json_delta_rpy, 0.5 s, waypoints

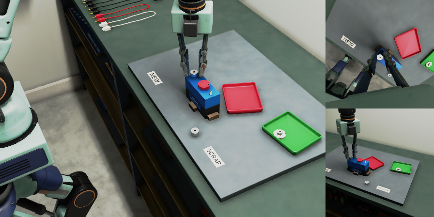R 519 -57 115, 0 0 -100, 79 -61 0, 26. Base. Camera 78 -808 761, 31 68 -67, 88 -47 -7

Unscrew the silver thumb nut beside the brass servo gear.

{"arm": {"position": {"x": 0.2, "y": 0.3, "z": -0.9}, "rotation": {"roll": 0.1, "pitch": 0.0, "yaw": -15.4}, "grip": 0.12}, "base": {"forward": 0.3, "left": 0.0, "turn_left": 0.0}}
